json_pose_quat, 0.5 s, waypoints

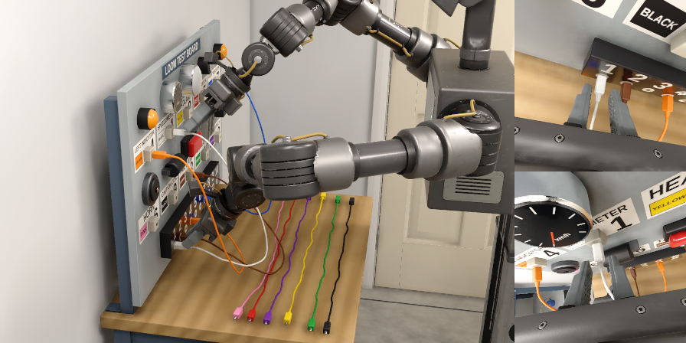R 653 138 361, 68 23 -70, -3 -94 -34, 24. L 649 200 113, 66 -15 -74, -3 -98 17, 24. Base. Camera 255 1610 890, 16 -91 -39, -99 -17 0
{"right": {"position": [0.653, 0.138, 0.361], "rotation": [0.154, -0.919, 0.076, -0.355], "gripper": 0.024}, "left": {"position": [0.649, 0.200, 0.113], "rotation": [0.086, 0.931, 0.019, 0.354], "gripper": 0.024}, "base": [0.000, 0.000, 0.000]}

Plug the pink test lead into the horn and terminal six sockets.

{"right": {"position": [0.506, 0.123, 0.385], "rotation": [0.158, -0.935, 0.067, -0.311]}, "left": {"position": [0.522, 0.222, 0.207], "rotation": [0.088, 0.946, 0.014, 0.311]}, "base": [0.000, 0.000, -0.001]}
